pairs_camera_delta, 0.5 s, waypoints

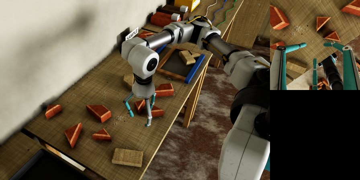R 32 110 903, 1 72 69, 98 12 -14, 75, tips 0 -44 199, 38 22 199, -38 22 200. Base. Camera 774, 0 -73 -69

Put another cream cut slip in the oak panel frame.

position x=-91 y=+109 z=-101 rotation rx=-0.7 ry=-1.6 rz=-1.2 grip=-1 index index_x=+0 index_y=+0 index_z=+0 middle middle_x=+0 middle_y=+0 middle_z=+0 | base forward=+0 left=+0 turn_left=+0.0
